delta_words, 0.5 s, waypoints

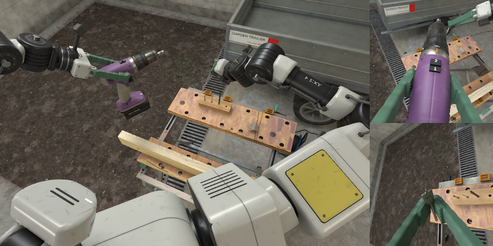R 92 635 668, -25 66 71, 84 52 -18, 4. L -247 505 552, 65 65 39, 52 -1 -86, 55. Camera 948, -5 83 55, 100 6 0

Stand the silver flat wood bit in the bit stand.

R right 55 down 116 near 17 tipaway 5 cw 7 tipright 31 close 4 L left 1 up 4 near 2 tipaway 0 close 10
